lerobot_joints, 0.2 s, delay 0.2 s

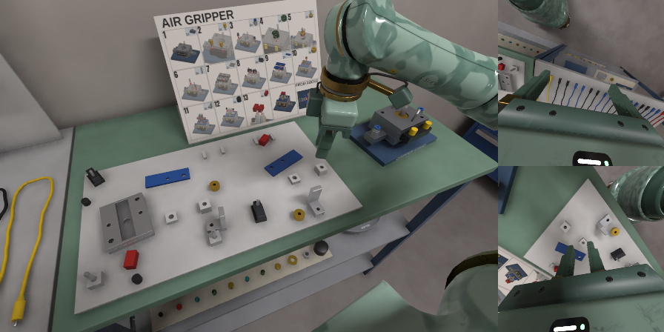R joints 63 69 -42 127 141 -138 54, 389 -325 986, 1 1 -100, -78 63 0, 24. L joints 37 146 -23 131 162 -86 32, 268 411 1123, 0 1 -100, 0 100 1, 110. Torso joints 285. Base. Head -29 49. Camera 157 -37 1317, 58 -32 -75, -48 -88 0
{"right_j1.pos": 63.3, "right_j2.pos": 68.8, "right_j3.pos": -41.5, "right_j4.pos": 127.2, "right_j5.pos": 140.8, "right_j6.pos": -138.2, "right_j7.pos": 54.1, "right_grip.pos": 22, "left_j1.pos": 37.2, "left_j2.pos": 145.9, "left_j3.pos": -23.2, "left_j4.pos": 131.0, "left_j5.pos": 162.4, "left_j6.pos": -85.6, "left_j7.pos": 32.3, "left_grip.pos": 100, "t1.pos": 284.6, "forward.pos": 0.0, "left.pos": 0.0, "turn_left.pos": 0.0, "pan.pos": -28.5, "tilt.pos": 48.7}

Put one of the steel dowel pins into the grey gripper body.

{"right_j1.pos": 78.1, "right_j2.pos": 54.0, "right_j3.pos": -59.4, "right_j4.pos": 131.4, "right_j5.pos": 140.8, "right_j6.pos": -137.0, "right_j7.pos": 61.4, "right_grip.pos": 22, "left_j1.pos": 37.4, "left_j2.pos": 146.0, "left_j3.pos": -23.2, "left_j4.pos": 130.9, "left_j5.pos": 162.6, "left_j6.pos": -85.7, "left_j7.pos": 32.2, "left_grip.pos": 100, "t1.pos": 283.8, "forward.pos": 0.0, "left.pos": 0.0, "turn_left.pos": 0.0, "pan.pos": -28.5, "tilt.pos": 48.7}
